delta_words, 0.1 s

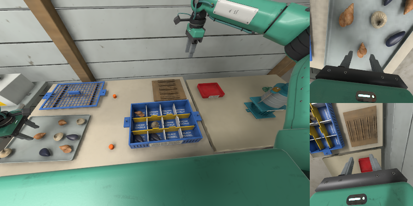R 188 279 570, 0 100 1, -10 -1 100, 50. L -637 518 209, 0 100 0, 22 0 -98, 54. Base. Camera 581, 0 79 61, 100 0 0

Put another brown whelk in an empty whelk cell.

R right 0 L down 19 near 2 cw 4 B500500500
